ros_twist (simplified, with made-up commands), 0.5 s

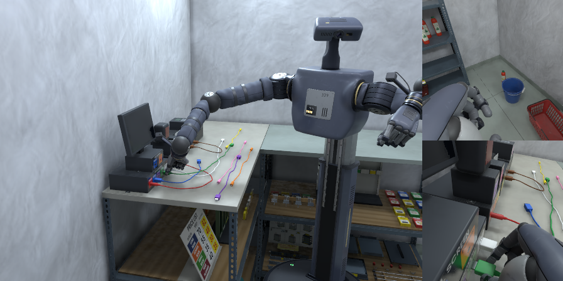R 547 -459 39, 20 -44 -88, -89 -46 3, 6, tips 15 32 124, 16 60 126, 7 45 63, -10 43 57, -22 41 51. L 399 360 309, 17 -47 -86, -94 -34 0, 15, tips 17 -26 106, 17 -68 108, 7 -44 74, -10 -40 66, -21 -39 60. Base. Camera 1485 765 636, -67 -68 -29, -71 70 0

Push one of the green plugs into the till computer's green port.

right_twist: {linear: {x: 0.005, y: -0.010, z: -0.001}, angular: {x: 0.00, y: 0.00, z: 0.00}}
right_gripper: {position: 0.000}
right_thumb: {thumb_x: 0.004, thumb_y: 0.015, thumb_z: -0.008}
right_index: {index_x: 0.004, index_y: -0.014, index_z: -0.012}
right_middle: {middle_x: 0.000, middle_y: 0.000, middle_z: 0.000}
right_ring: {ring_x: 0.000, ring_y: 0.000, ring_z: 0.000}
right_little: {little_x: 0.000, little_y: -0.001, little_z: -0.002}
left_twist: {linear: {x: 0.000, y: 0.000, z: 0.000}, angular: {x: 0.00, y: 0.00, z: 0.00}}
left_gripper: {position: 0.015}
left_thumb: {thumb_x: 0.000, thumb_y: 0.000, thumb_z: 0.000}
left_index: {index_x: 0.000, index_y: 0.000, index_z: 0.000}
left_middle: {middle_x: 0.000, middle_y: 0.000, middle_z: 0.000}
left_ring: {ring_x: 0.000, ring_y: 0.000, ring_z: 0.000}
left_little: {little_x: 0.000, little_y: 0.000, little_z: 0.000}
cmd_vel: {linear: {x: 0.000, y: 0.000}, angular: {z: 0.000}}
